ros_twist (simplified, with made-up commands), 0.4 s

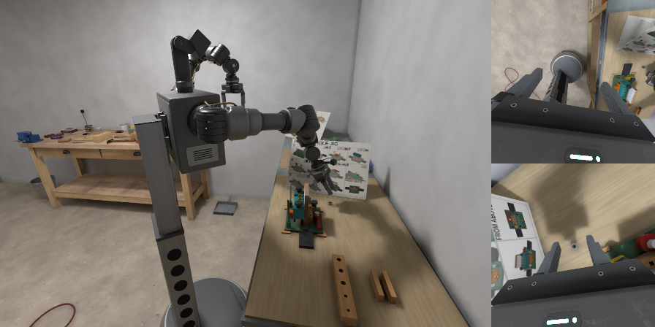R 655 -213 102, 30 -41 -86, -82 -58 -1, 50. L 359 261 488, 1 0 -100, 57 -82 0, 110. Base. Camera -157 -1001 691, 38 85 -37, 90 -43 -5

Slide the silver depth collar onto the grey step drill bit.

right_twist: {linear: {x: 0.004, y: 0.007, z: -0.065}, angular: {x: -0.02, y: 0.01, z: 0.05}}
right_gripper: {position: 0.050}
left_twist: {linear: {x: 0.000, y: 0.000, z: 0.000}, angular: {x: 0.00, y: 0.00, z: 0.00}}
left_gripper: {position: 0.110}
cmd_vel: {linear: {x: 0.000, y: 0.000}, angular: {z: 0.000}}
